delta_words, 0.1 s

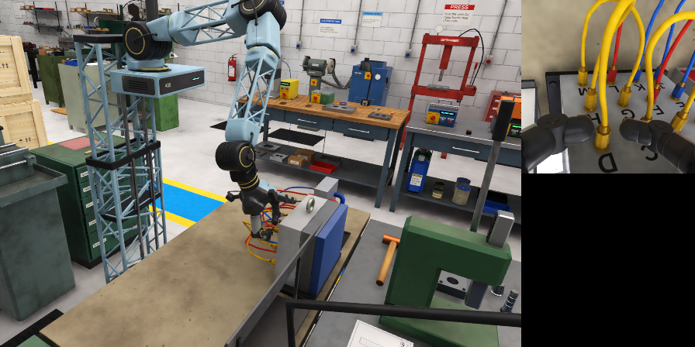R 67 575 905, 42 89 15, 37 -32 87, 23, tips 0 -25 158, 30 124 157, 0 21 160, -30 118 163. Base. Camera 746, 2 40 92, 100 -5 0

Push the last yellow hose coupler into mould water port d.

R left 10 up 24 away 7 open 8t500495500i500501499m500507500r500505496 B500500500
